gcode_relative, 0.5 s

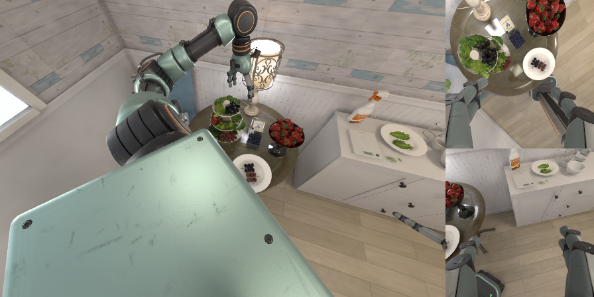R 634 -249 405, 59 32 -74, 48 -88 0, 126, tips 0 -75 146, 12 74 147, -12 74 147. L 437 464 529, 8 -4 -100, -1 -100 4, 104, tips 0 62 146, 12 -60 147, -12 -60 147. Camera 90 60 917, 29 45 -85, 84 -54 0

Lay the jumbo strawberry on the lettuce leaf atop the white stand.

T1 G91 G1 X0.5 Y0.2 Z-0.2
T2 G91 G1 X83.4 Y-30.1 Z-77.6 A-1.8 B-7.6 C-0.4 S77.0
T2 M100 (thumb) 0.0 -10.4 0.1
T2 M100 (index) 0.0 9.1 -0.2
T2 M100 (middle) 0.0 9.1 -0.2
